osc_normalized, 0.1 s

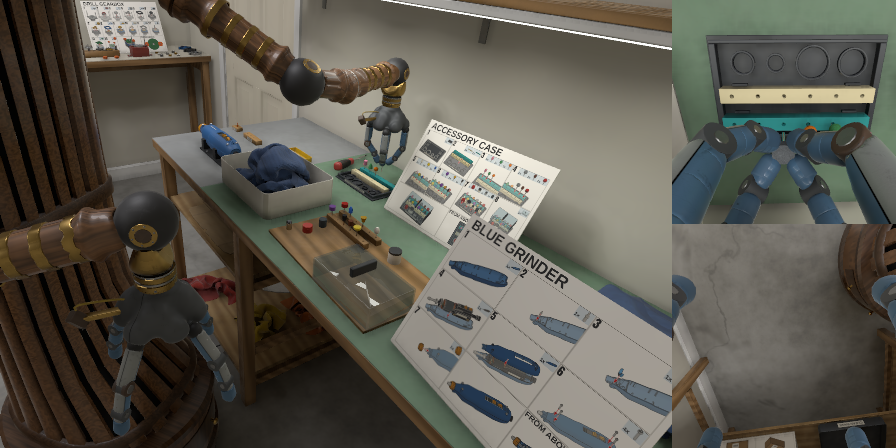R 503 -302 57, 0 0 -100, 0 100 0, 195, tips 0 -110 179, 109 0 179, 0 109 179, -109 0 179. L 602 691 94, -1 -1 -100, -99 -15 1, 16, tips 0 17 179, 18 0 178, 0 -18 179, -18 0 178. Base. Camera 903 -734 663, -26 83 -50, 94 34 7

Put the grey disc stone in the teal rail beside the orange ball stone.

[0.000, 0.000, 0.000, 0.000, 0.000, 0.000, -1.00, 0.000, 0.000, 0.000, 0.000, 0.000, 0.000, 0.000, 0.000, 0.000, 0.000, 0.000, 0.000, 0.000, 0.003, -0.022, 0.000, 0.000, 0.000, 0.99, 0.000, 0.000, 0.000, 0.000, 0.000, 0.000, 0.000, 0.000, 0.000, 0.000, 0.000, 0.000, 0.000, 0.000, 0.000]
